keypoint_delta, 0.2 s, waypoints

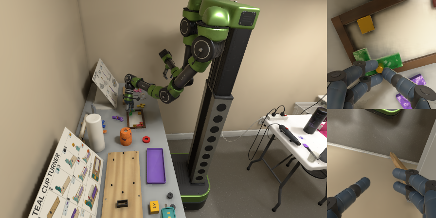R 112 757 1614, 0 100 0, -89 0 -46, 34, tips 0 -26 145, 12 25 146, -12 25 146. L -189 835 1150, 3 100 6, -23 7 -97, 1, tips 0 9 145, 12 -14 147, -12 -5 146. Base. Camera 1726, 5 57 82, 100 -8 0

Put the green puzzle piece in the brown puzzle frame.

R500500500503501503495501499t500500500i500500500m500500500 L500511500501500505499500497t500498499i500503499m500499501 B500500500
